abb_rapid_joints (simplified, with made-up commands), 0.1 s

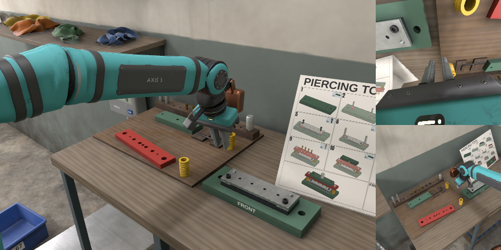R joints 19 0 106 2 58 -8, 679 -206 90, 27 -6 -96, 21 98 0, 18. Base. Camera -111 -486 572, 80 39 -45, 40 -91 -6
MoveAbsJ [19.1,0.2,105.7,2.3,58.0,-8.1], v10, fine, tool0;
g_MoveTo 17.7;
Set_base [0.0,0.0,0.0];

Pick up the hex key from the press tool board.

MoveAbsJ [19.2,1.4,105.6,12.3,53.1,-32.4], v400, fine, tool0;
Set_base [0.2,0.0,0.0];
